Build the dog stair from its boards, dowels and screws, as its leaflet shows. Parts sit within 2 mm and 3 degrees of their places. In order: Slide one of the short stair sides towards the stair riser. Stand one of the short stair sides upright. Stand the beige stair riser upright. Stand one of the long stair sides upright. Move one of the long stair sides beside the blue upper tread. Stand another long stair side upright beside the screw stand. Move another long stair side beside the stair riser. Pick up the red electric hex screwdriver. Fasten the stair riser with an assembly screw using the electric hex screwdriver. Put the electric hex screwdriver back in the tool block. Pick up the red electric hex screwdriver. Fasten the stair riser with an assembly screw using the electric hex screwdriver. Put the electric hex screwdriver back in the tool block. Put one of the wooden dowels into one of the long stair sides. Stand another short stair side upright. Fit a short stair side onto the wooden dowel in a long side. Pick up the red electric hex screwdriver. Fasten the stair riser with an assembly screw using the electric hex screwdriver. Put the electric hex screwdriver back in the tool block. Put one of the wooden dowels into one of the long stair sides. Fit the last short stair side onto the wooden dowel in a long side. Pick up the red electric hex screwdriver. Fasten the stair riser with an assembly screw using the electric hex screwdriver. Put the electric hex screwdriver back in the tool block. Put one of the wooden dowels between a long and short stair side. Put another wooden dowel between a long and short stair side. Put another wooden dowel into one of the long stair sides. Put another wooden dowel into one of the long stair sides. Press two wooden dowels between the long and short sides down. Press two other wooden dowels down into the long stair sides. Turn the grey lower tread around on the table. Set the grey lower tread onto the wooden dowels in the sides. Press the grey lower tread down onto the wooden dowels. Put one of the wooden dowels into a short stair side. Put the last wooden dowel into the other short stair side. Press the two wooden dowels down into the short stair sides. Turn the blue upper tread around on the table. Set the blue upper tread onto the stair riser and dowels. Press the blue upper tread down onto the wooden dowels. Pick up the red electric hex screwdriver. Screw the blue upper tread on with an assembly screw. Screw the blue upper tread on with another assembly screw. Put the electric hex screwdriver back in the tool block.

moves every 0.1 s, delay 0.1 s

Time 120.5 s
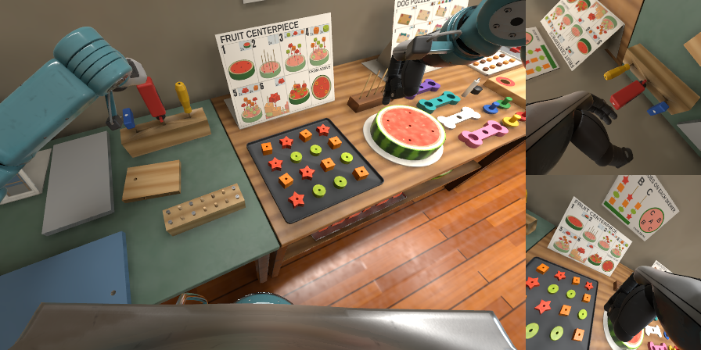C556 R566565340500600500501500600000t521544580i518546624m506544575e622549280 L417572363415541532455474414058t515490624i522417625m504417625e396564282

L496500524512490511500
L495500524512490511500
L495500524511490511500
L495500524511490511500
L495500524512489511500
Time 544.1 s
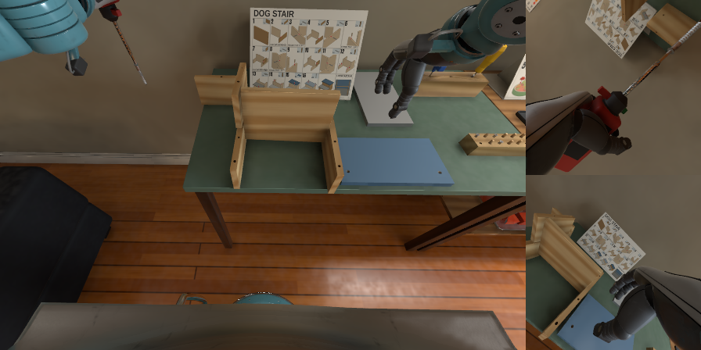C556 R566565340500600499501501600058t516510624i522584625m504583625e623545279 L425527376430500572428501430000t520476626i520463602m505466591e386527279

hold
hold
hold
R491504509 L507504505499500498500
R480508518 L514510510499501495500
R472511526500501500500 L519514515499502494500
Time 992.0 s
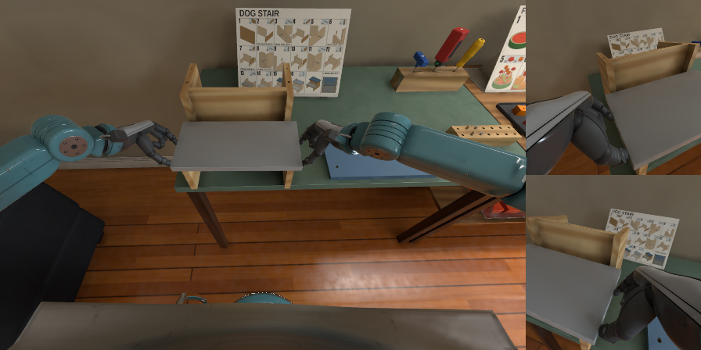C556 R531610344447585499503504600037t507513624i512586625m506543572e617564278 L444609343554584499504497400037t509487624i512414625m506456572e381569255

R485500496 L514502497
R485500496
hold
hold
R492500496t508497501i503497501 L508501497t506503500i503503500
R499500496t508495501i503500501m500500501 L501501497t506506501i503500501m500500501
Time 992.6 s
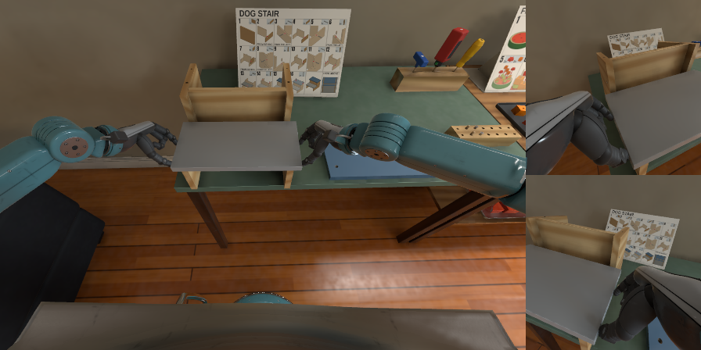C556 R531610344446584499503503600037t508513624i512586625m506543572e617565278 L443610343554584500504497400037t509487624i512414625m506456572e381569255

R505500497t507492501i503502501m500500502 L495501498501503497500t506508501i503498501m500500502
R510500498i502502500 L490500498t505508500
R509499499t504494500i501502500 L491500499t503505500i501498500
Lt501502500
Rt500499500
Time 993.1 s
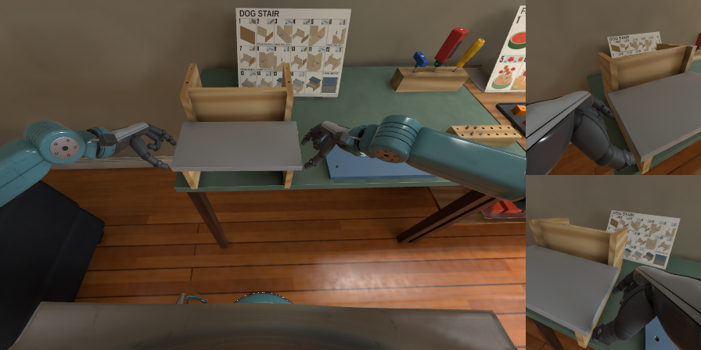C556 R534610343444583497500503600046t515505625i515589625m506543574e620564276 L440610342557582499501498400047t515496624i515411626m506456574e380567254

hold
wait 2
R500491500 L500490500
R500481500 L500481500
R500475500e503486504 L499475500
R500476500 L500476499
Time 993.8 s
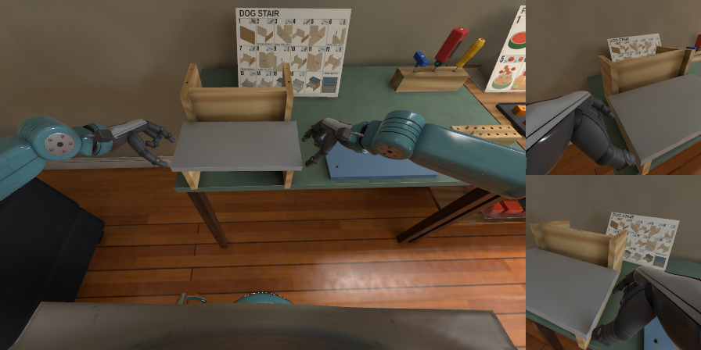C556 R534605343444583498500503600047t515504625i515590625m506543574e621560276 L440605342557582499501498400047t515496625i515410626m506456574e379564254

R500478500 L500478500
R500482500 L500482500
R500490500 L500489500
hold
hold
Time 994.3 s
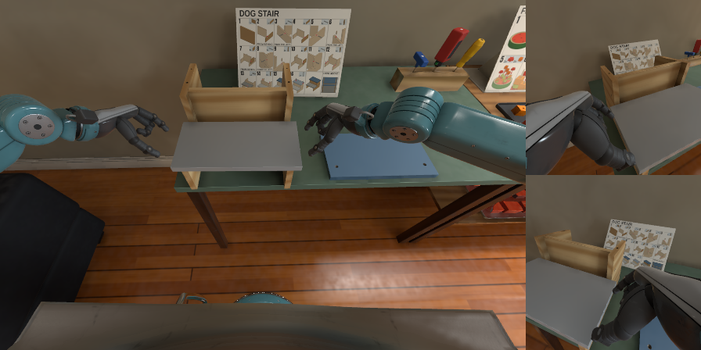C556 R535596343444583497500503600047t515504625i515590625m506543574e622557277 L440596342557582499501498400047t515496625i515410626m506456574e378562254

R500499500
hold
Lm500500501
Lt500504500i501495500m499499511
Lt500510500i504489500m498487534
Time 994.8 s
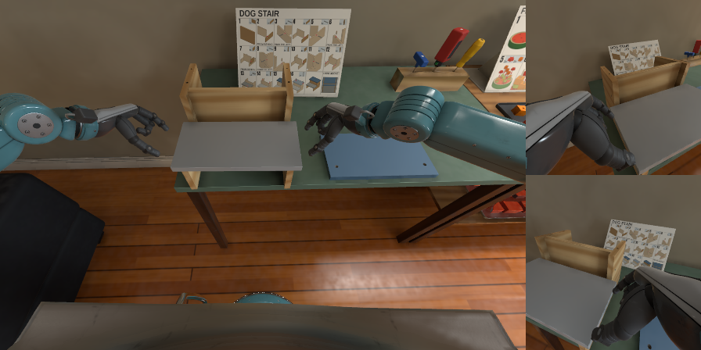C556 R535596343444583497500503600047t515504625i515590625m506543574e622557277 L440596342557582499501498400048t515496625i515410626m506456575e378562254

Lt500514499i505486499m498457547
Lt500512498i505490498m499443537
Lm500452516
Lm500475502
Lm500490499
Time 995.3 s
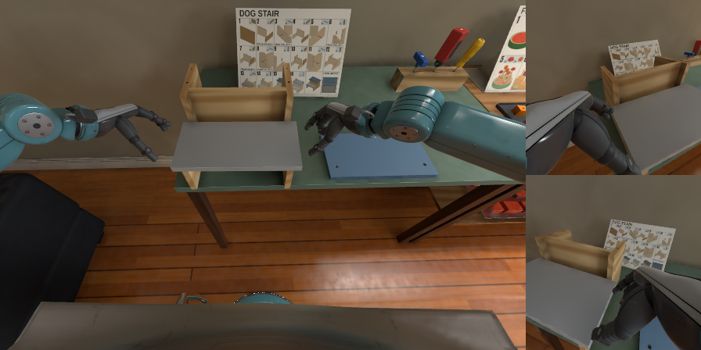C556 R535596343444583497500503600047t515504625i515590625m506543574e622557277 L440596342557582499501498400096t515511623i521398625m504400626e378562254

hold
hold
Rt500498500i501503500m500500505
Rt500493500i502508500m499504523
Rt500487499i504513499m498528543
Rt500486498i505513499m499551544
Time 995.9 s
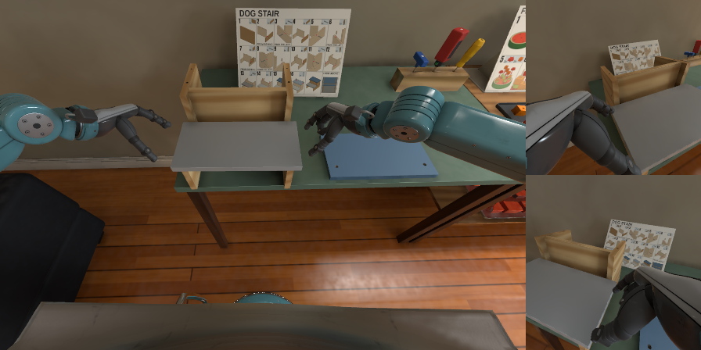C556 R535596343444583497500503600051t515502625i516593626m505543582e622557277 L440596342557582499501498400096t515512623i521399626m504394625e378562254

Ri503508499m499557526
Ri502503499m500533507
Rm500517500
hold
Rm500505500
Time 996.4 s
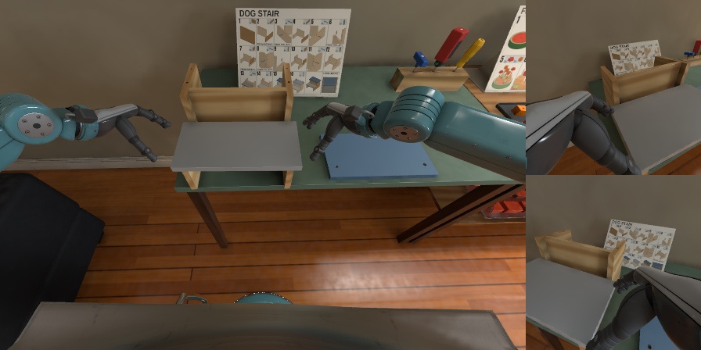C556 R535596343444583497500503600096t515488623i521603625m504602625e622557277 L440596342557582499501498400096t515512623i521399626m504394625e378562254

Rt500506502i500501500m500499500 L500500500500500501500t500494501i500499499m500502500
R496500502501496496500t500510502i500498500m500496500 L504500502501504505500t500490502i500502500m500506501
R492500505503491490500t500509501 L509500505503508510500t500490501m500506500
R489500506504488487500t500505500i500496500m500496500 L511500507504511513500t500493500i500499499m500505500
R489501506504488486500t500503500i500496500m500496500 L511500506504512514500t500495500i500497498m500505500
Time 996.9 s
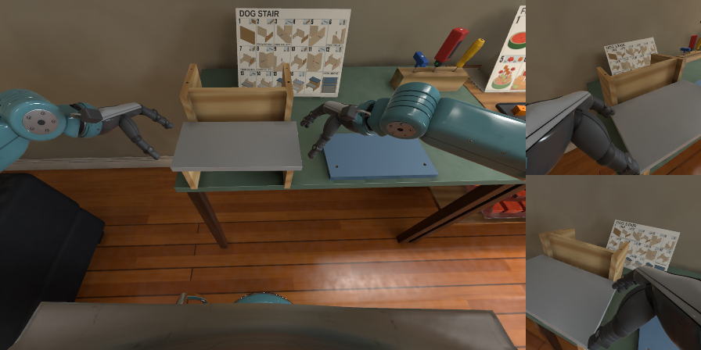C556 R533596344450586496494501600089t515497625i521599626m504602626e620556280 L442596343551586497496499400087t515503624i521404627m504399625e379563257

R489500506504488486500t500504500i500496500m500496500 L511499505504512515500t500494500i500496498m500505500
R489500506505488486500i500497500m500496500 L511499505504512515500t500493500i500491498m500505500
R489500506505488486500t500504500i500497500m500496500 L511500506504512514500m500505500
R488501505504488486500t500504500i500497500m500496500 L512501506504511514500t500495500m500505500
R488502505504488486500i500497500m500496500 L512502505504511514500t500495500m500505500
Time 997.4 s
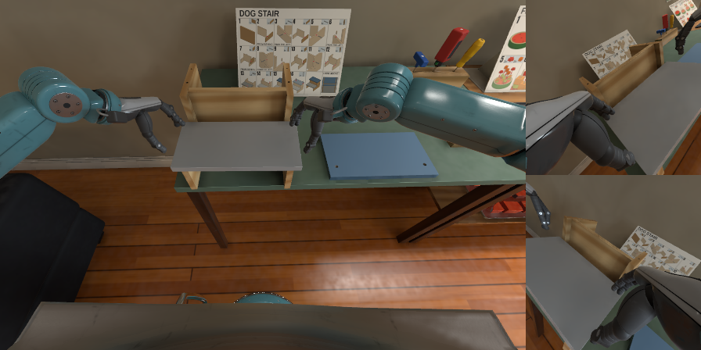C556 R528597347476597495470498595077t515502625i521593626m504596626e610552291 L447597346524597495472502404076t515494624i521399626m504407625e386565269

R489504506504488486500t500503500i500497500m500496500e482490515 L512503505504512514500t500495500m500505500
R490508505504489488500t500503500i500497500m500496500 L510509504504511513500t500496500m500505500
R491514504504490489500t500503500i500497500m500495500 L509514504504509511500t500496500m500505500
R494517502503494493500t500503500i500497500m500495500 L506517502502506507500m500505500
R498517501t500503500i500497500m500495500 L503517501t500497500m500505500
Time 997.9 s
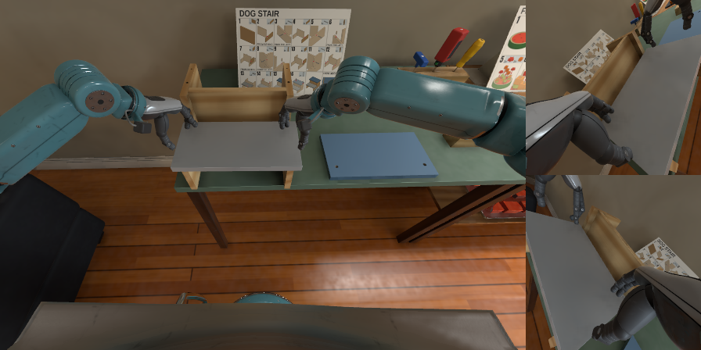C556 R524600350498600499452500588068t515507625i521589626m504590626e602550296 L451601348502600500456501410067t516488624i521398625m504414625e391567275

R500512500t500503500i500497500m500495500 L500512500t500497500m500505500
Rt500503500i500497500m500495500 Lm500505500
Rt500503500i501496500m500495500 Lt500498500m500505500
R500500500t500503500m500495500 Lt500498500m500505500
Rt500503500i500496500m500495500 Lt500498500m500505500
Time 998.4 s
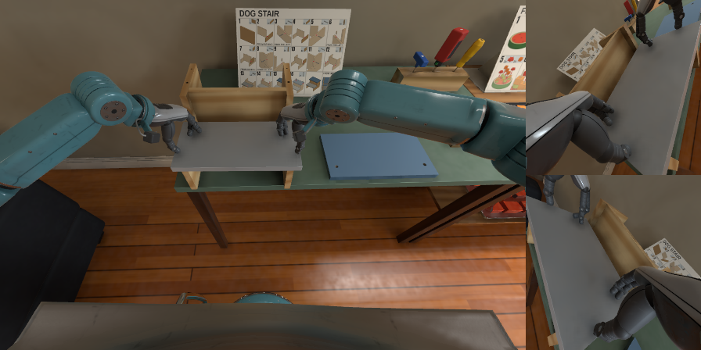C556 R523605350500600500451500587058t515511625i521584626m505582626e601552296 L452605349500600500453500412059t516484624i521398625m504421625e392568275

Rt500504500i500495500m500494500 Lm500505500
Rm500494500 Lt499498500m500505500
Rt500504500i500495500m500494500 Lm500505500
Rt500504500i500495500m500494500 Lt500498500m500505500
Rt500504500i500494500m500494500 L500501500t500498500m500505500
